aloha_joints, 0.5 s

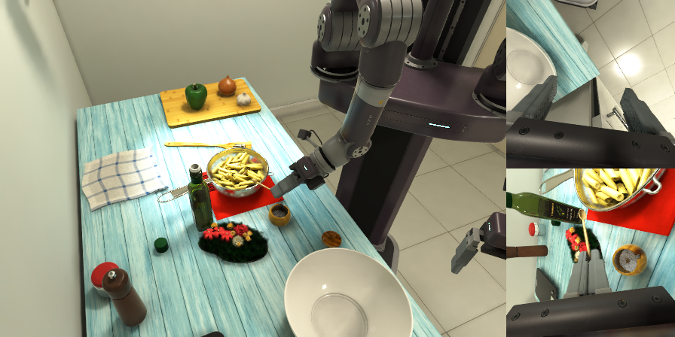R joints -29 19 80 90 -101 49 71, 316 -238 117, 39 -64 -66, -74 21 -63, 5. L joints 0 30 17 102 0 31 0, 449 189 230, 0 0 -100, 0 100 0, 94. Torso joints 786. Camera 878 -67 757, -66 -28 -69, -40 92 1
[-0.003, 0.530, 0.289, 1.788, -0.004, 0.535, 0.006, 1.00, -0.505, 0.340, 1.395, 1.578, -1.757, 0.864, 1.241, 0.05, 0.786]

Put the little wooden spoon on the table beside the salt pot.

[-0.003, 0.532, 0.288, 1.785, -0.002, 0.537, 0.005, 1.00, -0.570, 0.376, 1.281, 1.677, -2.196, 0.706, 0.581, 0.00, 0.786]
